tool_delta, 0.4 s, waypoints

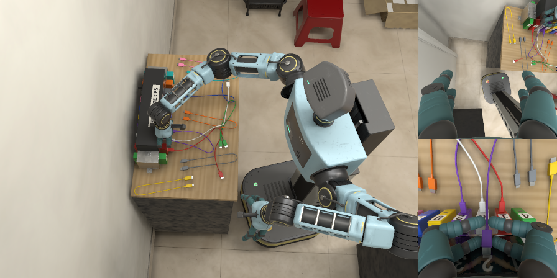R -195 1552 681, 2 100 -1, -6 -1 -100, 3, tips 19 -10 107, 19 9 106, -19 13 108, -19 -15 108. L 117 1282 282, -33 93 14, -1 -15 99, 112, tips 19 66 131, 19 -66 131, -19 -66 131, -19 66 131. Base. Camera 2435, -1 92 40, 100 1 0

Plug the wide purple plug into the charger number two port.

R504500499501504502497t500513489i500482483m500480482r500521481 L499500499 B500500500
